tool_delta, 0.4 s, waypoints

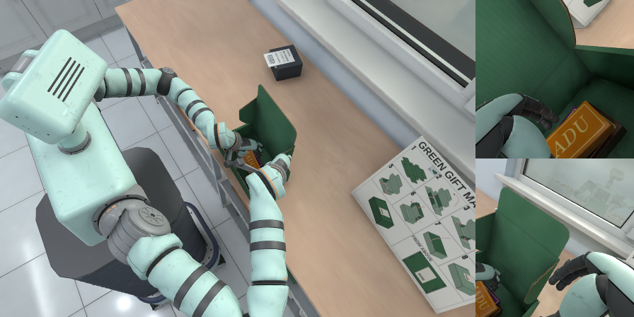R 67 768 382, -21 93 29, 76 -4 65, 46, tips 13 11 105, 18 68 106, 3 71 105. L 8 964 520, 1 100 -3, -93 0 -37, 60, tips 13 -2 105, 18 -74 106, 3 -75 105. Base. Camera 1021, -3 88 47, 100 4 0

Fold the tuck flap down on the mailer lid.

R563547455480519494499t500500500i500500500m500498500 L483540431494517500520t500512498i500485498m500485500 B500500500
